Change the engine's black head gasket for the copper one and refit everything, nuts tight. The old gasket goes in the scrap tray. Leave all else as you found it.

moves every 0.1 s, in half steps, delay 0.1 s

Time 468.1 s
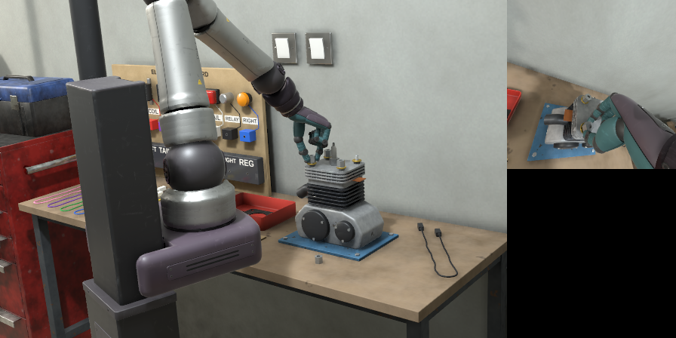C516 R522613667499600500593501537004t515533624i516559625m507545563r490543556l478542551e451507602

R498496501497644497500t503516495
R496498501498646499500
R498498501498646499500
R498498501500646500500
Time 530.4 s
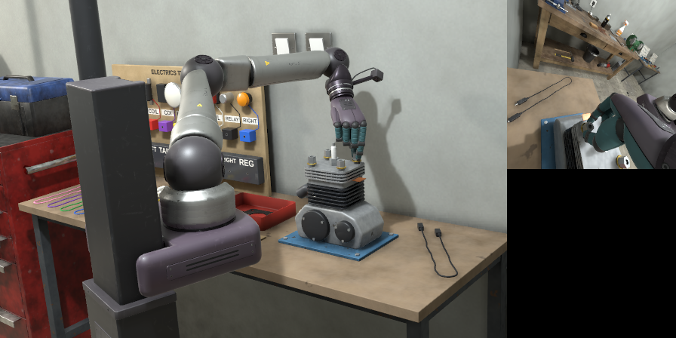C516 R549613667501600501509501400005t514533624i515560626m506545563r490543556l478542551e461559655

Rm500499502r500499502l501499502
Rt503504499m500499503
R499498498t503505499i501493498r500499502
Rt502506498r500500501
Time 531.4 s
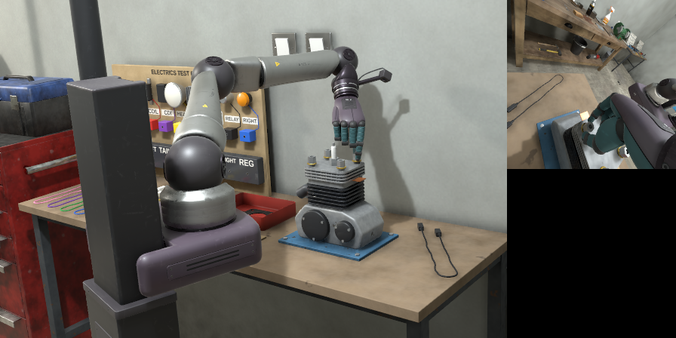C516 R549613667500600500500500400011t515528624i515564626m506544564r490542558l478541553e467560656

R497498497500380500500t500499500r500499503l501497503
R497496497500364500500m500498505r500500502l501498503e376440462
R499496496499356498500m500498504r500500502l501499503
R499498496499356498500i500499500m500499504r500500502l500500502
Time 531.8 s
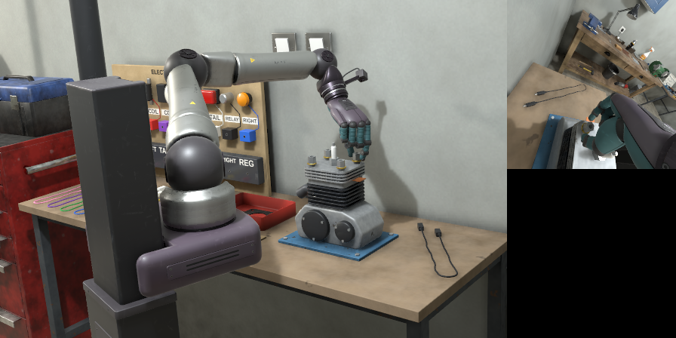C516 R549613667499600501557501418015t515526624i515568626m507542570r490541561l479539556e452555653

R499498496499356498500r500500502l500500502
R499500496499356498500r500500502
R499500496501360498500m500501501l500500502
R499502496501364498500m500501501
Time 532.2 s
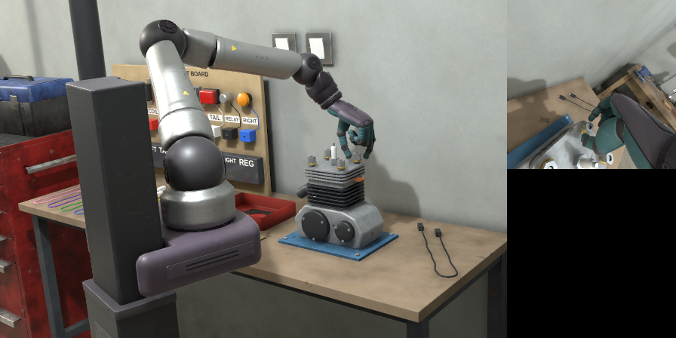C516 R549613667498600500598502483014t515526624i515568626m507542572r490541564l479539559e443537641

R498500499501376498500m500501501r500499501
R498496499503390497500m500501501e630398358
R498490501503402497500r500499501e619432378
R498490501503408497500e606458400
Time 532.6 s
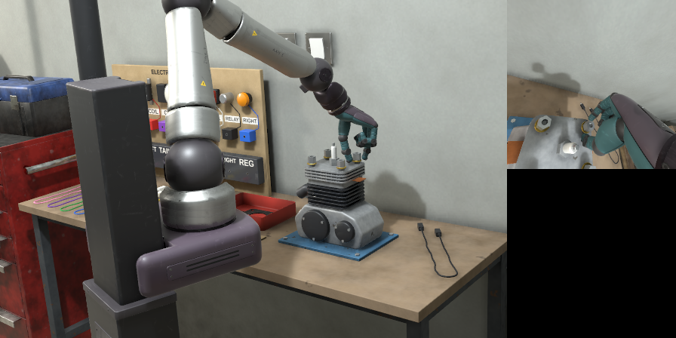C516 R549614666498600499588502547015t515526624i515568626m507543574r490541565l478539560e460514618

R500490500503412497500e601474413
R500492500504412499500e593488430
R502492499504410499500e586498448
R499492498502396499500e587510469
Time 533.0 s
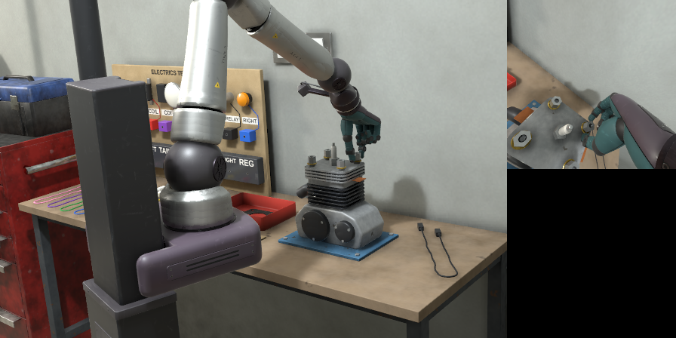C516 R549613667500600499556501583015t515526624i515568626m507543574r490540566l478539560e476509603

R500494500502378499500e593524490
R500494500502366501500
R499496498505358503500
R499496496503356503500
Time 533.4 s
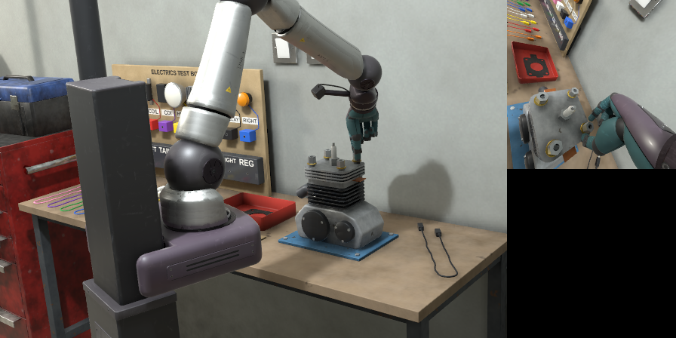C516 R549613667501600498495502600015t515526624i515568626m507543574r490540566l478539560e490512600

R498498494503356503500
R499498496501356502500e588578551
R501500496501362502500t500504500i500494500
R501500496499396502500
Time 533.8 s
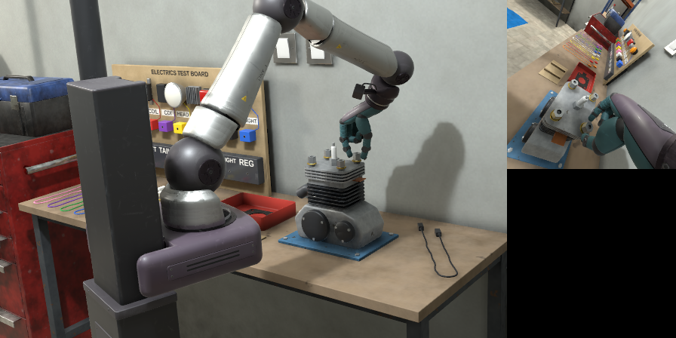C516 R549612667501600500425500566015t515526624i515568626m507543574r490540566l478539560e505521605

Rt500504500i500494500
R499498496498480501500t500504500i500496500
R499498496500508500500i500498499
R499498496500548500500t500500499i501496499
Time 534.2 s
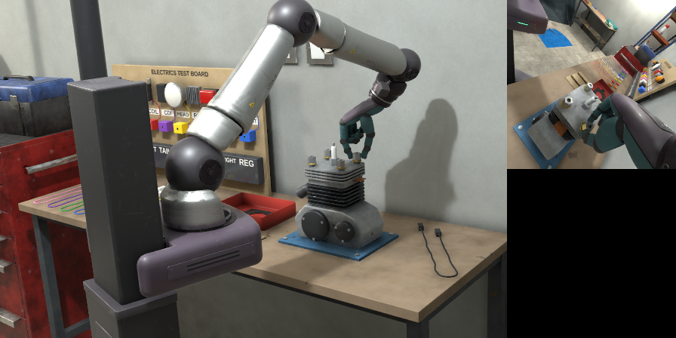C516 R549612667500600500407500537007t515531624i515562626m507543574r490540566l478539560e511529610

R499498496500590500500t501506498i502490497m500500499r500500499l501501499
R499498496500622500500t501513496i502484495m500500497r500500497l501500497e437434457
R501498496500638500500t502518494i503481492l501500497
R501498496502642499500t503519494i503482493m500500497r500500497l501500497
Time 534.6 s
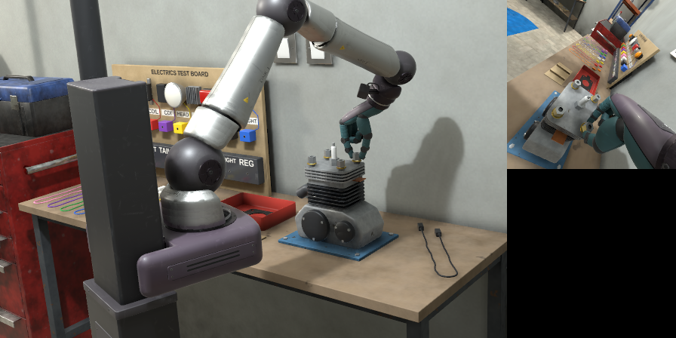C516 R549613667500600499433500574005t514532624i516559625m507544572r490540564l479539558e507523606

R501498496502644499500i503482493m500500497r500500497l501500497
R500498494499646498500m500500497
R500498494500644500500m500500497r500500497l500500498
R500498494499630498500t503517494i503483493m500500497l500500498
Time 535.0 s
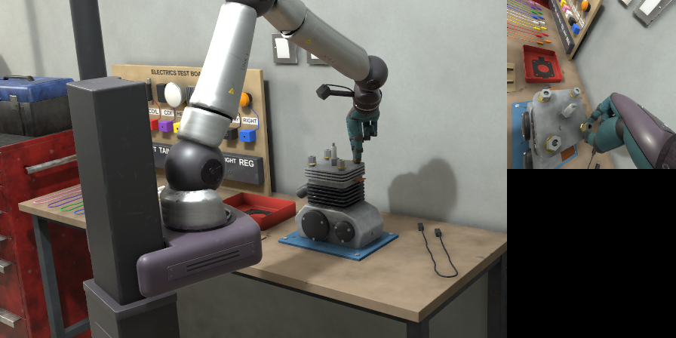C516 R549613667500600499505501600004t515532624i516559625m507544569r490540561l480539555e492513600

R498498494501610498500t503515495i503483494m500500497r500501497l500500498e409482522
R499498496501596498500t503514495i503484494m500500497l500501498
R499498496501588498500t503513496m500500497
R499498498499586498500i502484494m500501498r499501499e402518574
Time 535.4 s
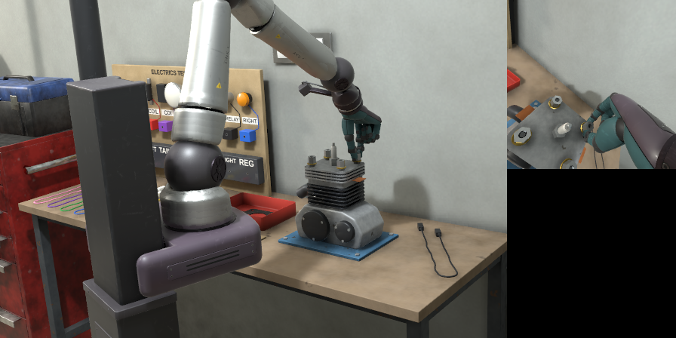C516 R549613667499600500562501578004t515533623i516560625m507544565r490541558l479540552e478509602

R498498499499584498500m500501498l500501499
R499500498499588498500i502485495r500501499
R499500496499604498500r500501499l500501499
R499498498498622499500
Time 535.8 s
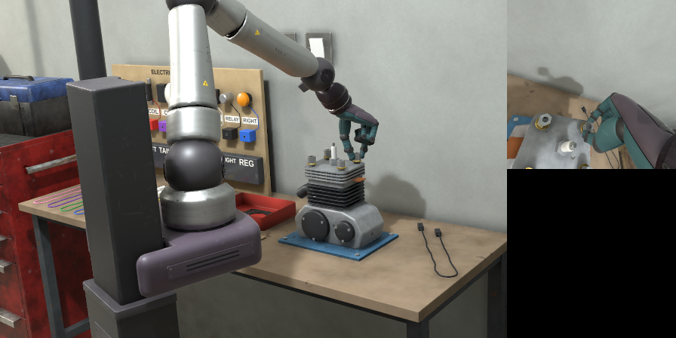C516 R549613667499600500591501542005t516533624i516559625m507545563r490542557l478541551e462513615

R498496499497636497500
R498494501497642497500
R498496501499644496500t500513496i502487495r500501499
R498496501499646496500
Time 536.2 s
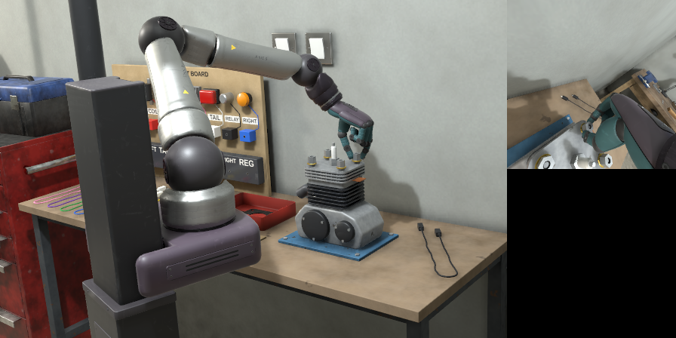C516 R549613666499600500596501471005t516532624i516559625m507545562r490542556l478541551e443535639

R498498499498646499500t502512497i502488496
R498498499498646499500
R498498499498644501500t504512496
R498498499498634501500t504511497
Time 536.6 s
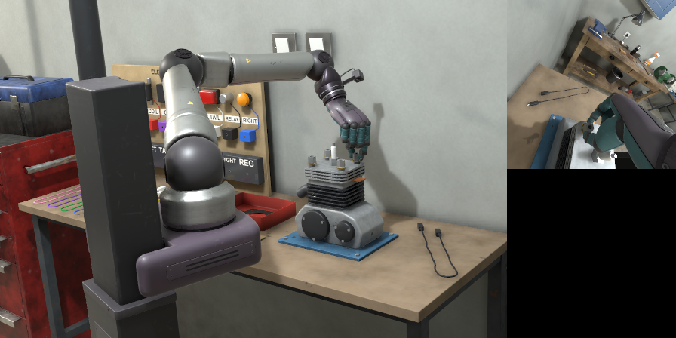C516 R549613667500600501547501412005t514532624i516559625m507545562r490543556l478541551e450554653

R498498499499596502500t504510497i502489496
R499498498499554502500t504509498
Ri501490497
Rt505510497i502489496
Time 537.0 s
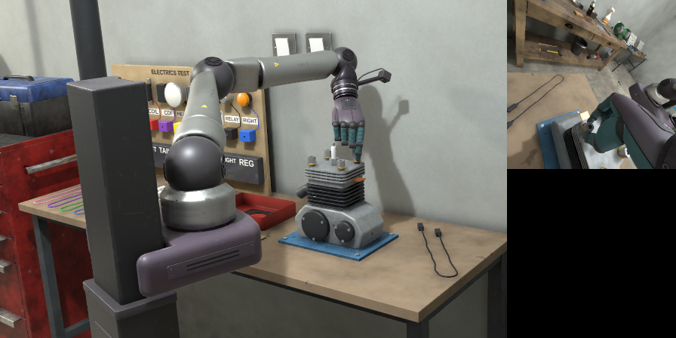C516 R549613667500600500498500400005t514532624i516560625m507545562r490543556l478541551e466560656

Rt505511497i502488496
R499498498t504510497i502489497
Rt502505499i501495499
Rt500499500i499500500
R499498498500496500500t500497500i499502500
R499498498500490500500t500496500i499504500
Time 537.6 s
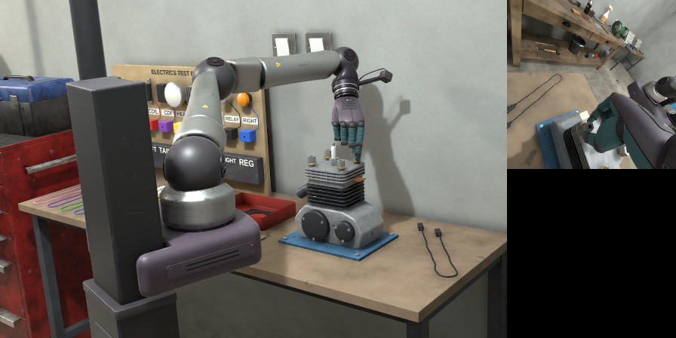C516 R549613667500600500496500400007t514531624i515561626m507545562r490543556l478541551e468561656

R499498498500464500500t501494500i500507499m500499503r500498502l500499501e461498500
R499498496500428500500t501496500m500499504r500499503l500499503
R499498496500394500500m499499508r500498507l501498506
R497496497500374500500i500501500m499499507
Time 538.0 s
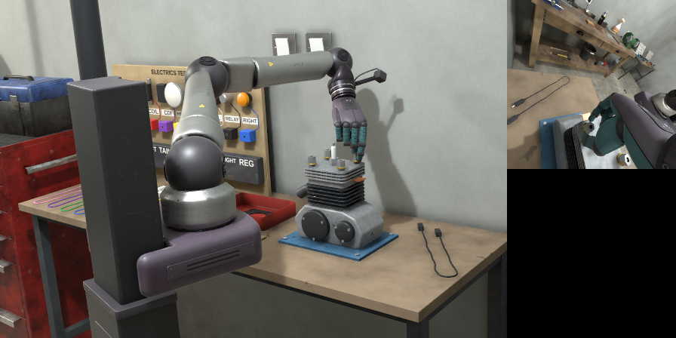C516 R549613667500600500519500402015t515526624i515568625m507544566r490542558l478540553e463560656

R499496496499366498500m500500506r500499503e387434456
R499498496499364498500m500500503r500500502l500500502
R499498496499364498500m500500502r500500502l500500502
R499500496499364498500m500500502
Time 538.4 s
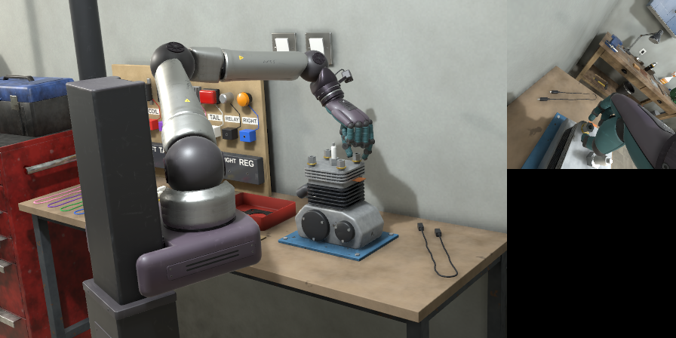C516 R549613667499600500579501438015t515526624i515568625m506543573r490540563l479539557e446550650

R499500496499364498500r500500502l500500502
R499502496502364499500r500500502
R499500496501372498500
R498498499501384498500
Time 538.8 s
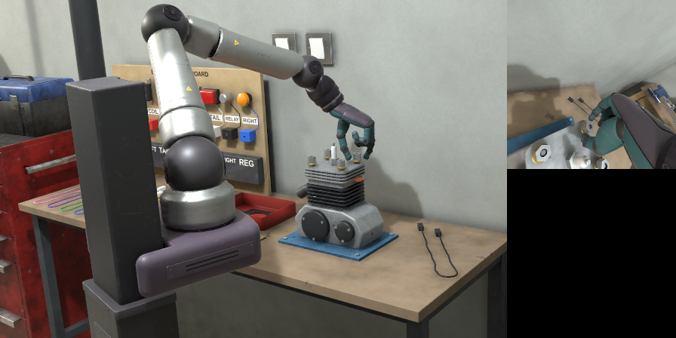C516 R549613666498600499600502508015t515526624i515568625m507543574r490540566l478539560e446528634

R498494501503398497500e624412368
R498490501503422497500
R500488500503452497500
hold
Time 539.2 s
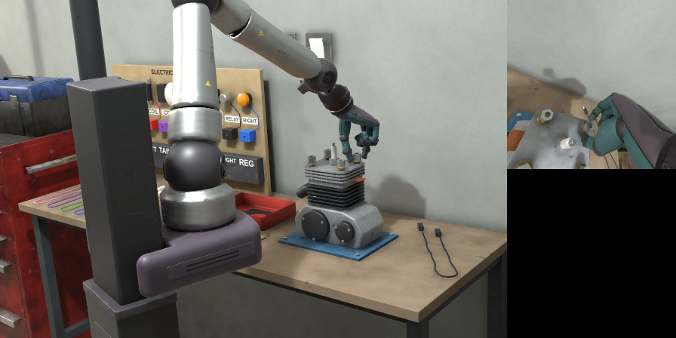C516 R549613667499600499582501558015t515526624i515568625m507543574r490540566l478539560e465512613

R498494499
Rt500507500i500493500
Rt501507499i501493499m500500499r500500499l501500499
Rt500504500i500496500m500501500r499500500l501500500
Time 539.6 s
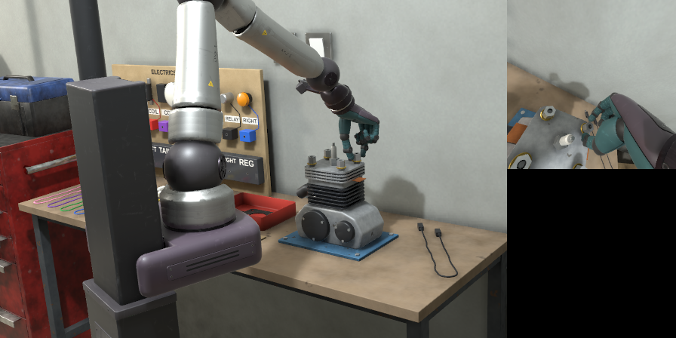C516 R549613667500600500578500562010t515529624i515565625m507543574r490540566l478539560e468510608

Rt500502500i500497500
Rt500497501r500500501
Rt500499500
Rt501511497i502489497m500500498r500500499l500500499
Rt502523492i504479491m500500497r500500497l500500497
Rt503529488i505473487m500500497l501500497
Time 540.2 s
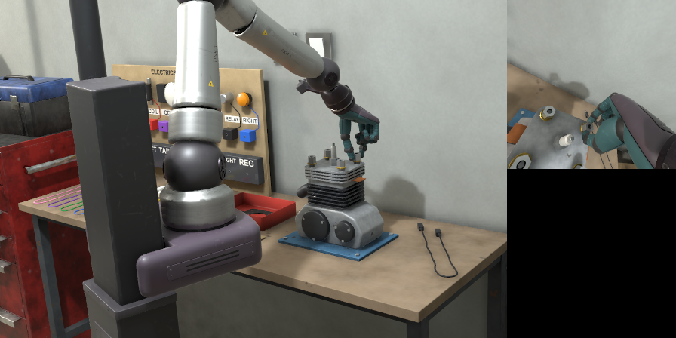C516 R549613667500600500578500562006t516531624i516560625m507544574r490540566l479539560e468510608

Rm500500497r500500497
R499500496500518500500t503528488i504473487m500500497r500500497l501501497
R499500496500544500500m500500497
R499500496500570500500m500500497r500500497l500500498
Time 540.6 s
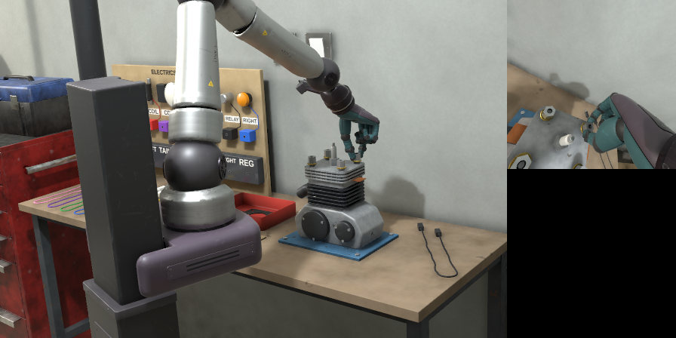C516 R549613667500600500579500561003t515533623i516559625m507544570r490540562l479539556e468510609

R499500496500592500500m500500497r500500497l500500498
R499498496499608498500
R499496496499618498500t505527489i505474488m500500497r500501497l500501498
R499496496499618498500
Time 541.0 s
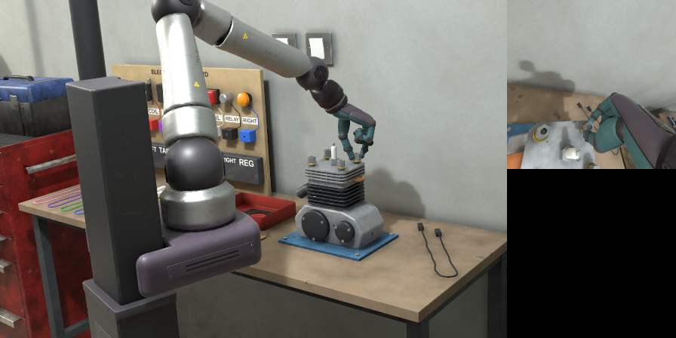C516 R549613667499600500597501522003t514533623i516559625m507544566r490540559l479540553e451521626

R498496494499590498500t507525490i504476489m500500497l500501499
R498498494499554498500i504477489m500501498r500501499l500501499
Rt511524491i503478490
Rt512523491i502479490r499501499l500501499
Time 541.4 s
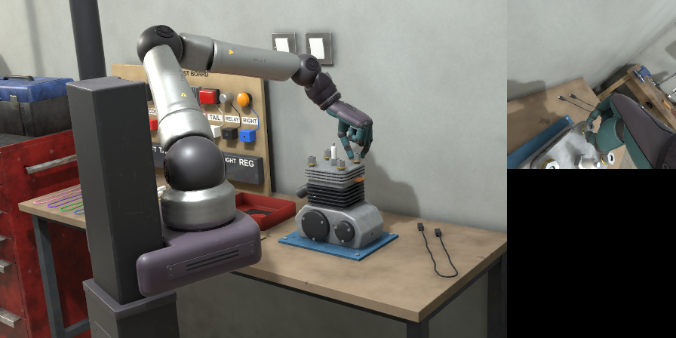C516 R549613667500600500595500470003t509534623i518558625m507545563r490541557l478541552e440540643

Ri504479491r499501499
hold
R498498494498508501500
R498498494498524501500t512523491i503480491r500501500
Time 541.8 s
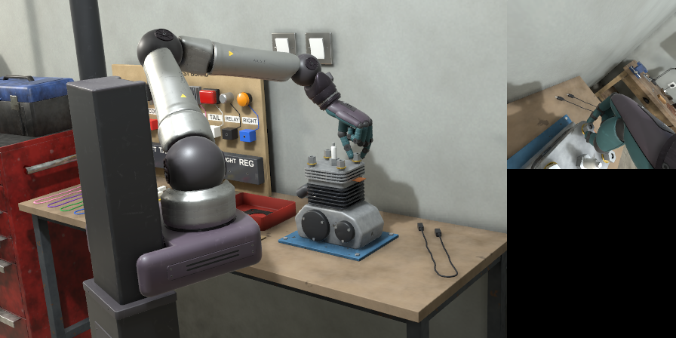C516 R549613667500600501594500467004t511533623i517558625m507545563r490542556l478542551e440542643

R498498494498532501500
R498498494500528500500t513523492
R499498496
hold
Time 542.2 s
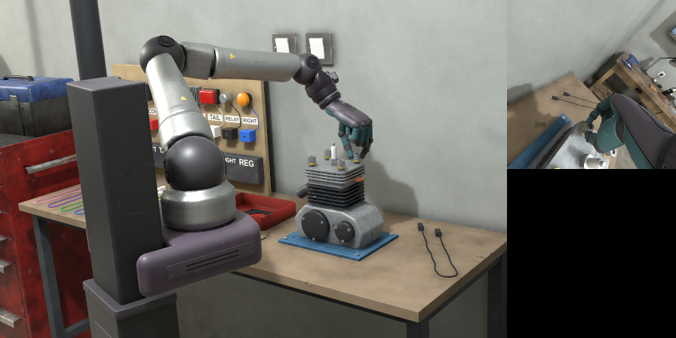C516 R549613667500600500589500454004t511533623i518558625m507545563r490543556l478542551e441546646

Rt514523491
hold
Rt513518494i501484494
Rt505507498i500494498
Rt500499500i500501500
